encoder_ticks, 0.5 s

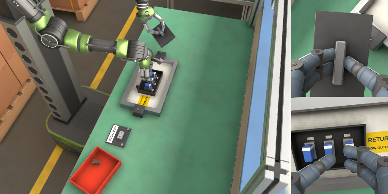R joints -19 19 66 38 -73 91, 568 7 89, 13 -2 -99, 14 -99 3, 11, tips 0 -14 144, 12 14 146, -12 14 146. L joints 14 -8 105 23 -94 24, 506 271 148, 64 8 -76, -54 -67 -51, 8, tips 0 13 145, 12 -12 146, -12 -12 146. Torso joints 836. Camera 987 -782 1114, -30 52 -80, 90 44 -5
1833,2262,2794,2479,1215,3080,11,0,-14,144,12,14,146,-12,14,146,2207,1954,3248,2313,984,2317,8,0,13,145,12,-12,146,-12,-12,146,836

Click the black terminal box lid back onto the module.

2008,2068,3078,2552,1185,2831,18,0,-18,146,12,17,147,-12,17,147,2112,2017,3184,2319,916,2309,0,0,-7,136,12,6,137,-12,6,137,836
